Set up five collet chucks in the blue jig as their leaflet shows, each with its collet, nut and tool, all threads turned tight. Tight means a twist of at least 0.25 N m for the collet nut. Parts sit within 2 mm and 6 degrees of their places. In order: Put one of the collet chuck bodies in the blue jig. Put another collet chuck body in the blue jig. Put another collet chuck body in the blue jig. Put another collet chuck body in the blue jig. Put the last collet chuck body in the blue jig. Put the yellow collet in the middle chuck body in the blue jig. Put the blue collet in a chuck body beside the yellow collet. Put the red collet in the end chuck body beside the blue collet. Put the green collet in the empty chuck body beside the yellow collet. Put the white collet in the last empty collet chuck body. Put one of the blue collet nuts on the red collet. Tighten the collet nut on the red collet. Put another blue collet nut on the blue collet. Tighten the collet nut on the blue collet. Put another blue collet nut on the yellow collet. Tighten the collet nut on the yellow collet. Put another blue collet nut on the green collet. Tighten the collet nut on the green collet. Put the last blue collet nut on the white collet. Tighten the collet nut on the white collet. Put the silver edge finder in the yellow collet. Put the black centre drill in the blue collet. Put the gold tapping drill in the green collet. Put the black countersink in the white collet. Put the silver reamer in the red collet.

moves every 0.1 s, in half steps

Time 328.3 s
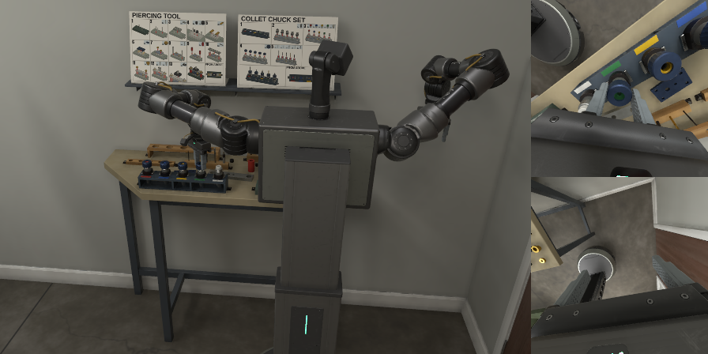C527 R663689695500600500600500490110e680602638 L434733718500600500447500585040e402641672

L502504499500630500500e505488504
L502504499500630500500
L502504499500628500500
L501504497500628500500
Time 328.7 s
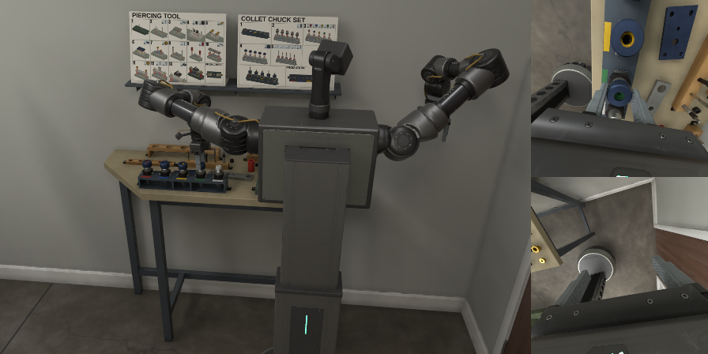C527 R663689695500600500600500490110e680602638 L434733719500600500529500596040e403639673

L501504497500630500500
L501504497500630500500
L501504497500628500500
L501504497500628500500
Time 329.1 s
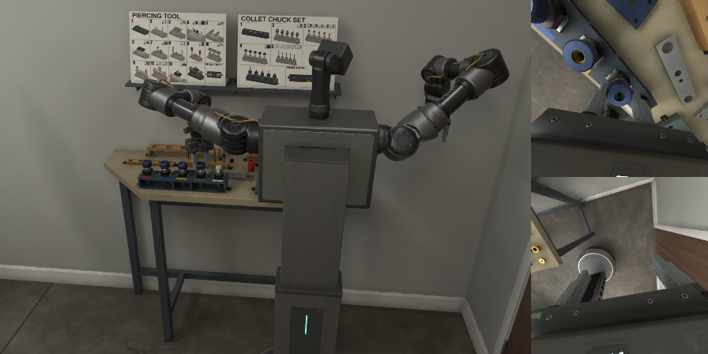C527 R663689695500600500600500490110e680602638 L434733719500600500592500540040e403639673

L501504497500628500500
L501504497500630500500e496512498
L501504497500630500500
L501504497500630500500
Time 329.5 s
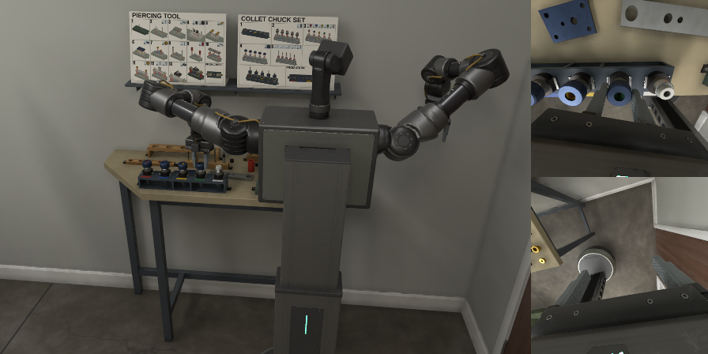C527 R663689695500600500600500490110e680602638 L434733719500600500594500467040e403640673

L499504498500628500500
L499504498500628500500
L499504498500628500500
L499504498500630500500
